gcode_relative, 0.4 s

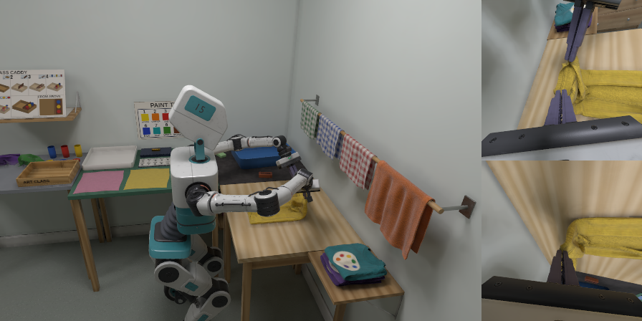R 602 -73 131, 34 55 -76, -93 31 -20, 3. L 606 47 132, 34 -55 -77, -93 -30 -19, 3. Base. Camera -12 -1416 1024, 17 88 -44, 98 -18 2

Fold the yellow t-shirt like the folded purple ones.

T1 G91 G1 X-54.6 Y1.0 Z18.3 A-3.1 B-3.7 C7.9 S0.6
T2 G91 G1 X-55.6 Y0.2 Z17.9 A2.9 B-3.7 C-7.5 S0.5
